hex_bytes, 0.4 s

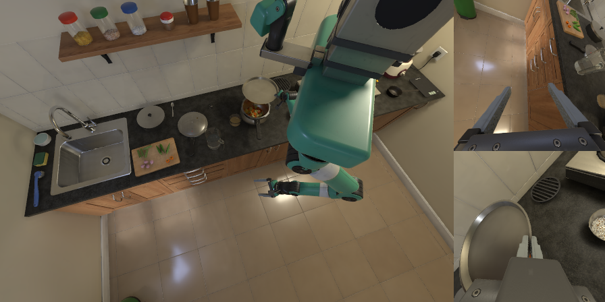R 357 992 882, -9 73 68, 78 48 -41, 5. L 192 1070 238, -63 76 18, -30 -45 84, 80. Base. Camera 1389, 0 91 41, 100 0 0

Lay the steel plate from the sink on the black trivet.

800800800800800800FFF8008008008008008000004EE43088B
